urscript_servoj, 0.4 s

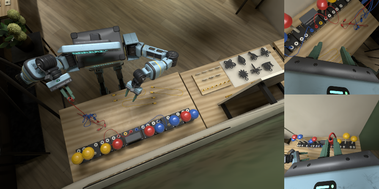R joints 152 41 -64 97 87 -91 41, 502 -179 1410, 79 29 -54, 34 -94 0, 13. L joints 132 56 -84 127 94 -68 26, 460 141 1092, 38 -43 -82, -76 -66 -1, 60. Torso joints 410. Base. Camera 848 85 2208, -33 13 -94, 24 97 5
servoj([2.6496, 0.7219, -1.1115, 1.6932, 1.5134, -1.5854, 0.7162]) # right
rq_move(225) # right
servoj([2.3045, 0.9717, -1.4672, 2.2111, 1.6367, -1.1861, 0.4464]) # left
rq_move(117) # left
set_torso([0.410])
set_base([0.000, 0.000, 0.0000])

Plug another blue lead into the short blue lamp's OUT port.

servoj([2.6548, 0.7197, -1.1098, 1.6890, 1.5138, -1.5874, 0.7143]) # right
rq_move(255) # right
servoj([2.2508, 0.7156, -1.4726, 2.1817, 1.4366, -0.9765, 0.5758]) # left
set_torso([0.408])
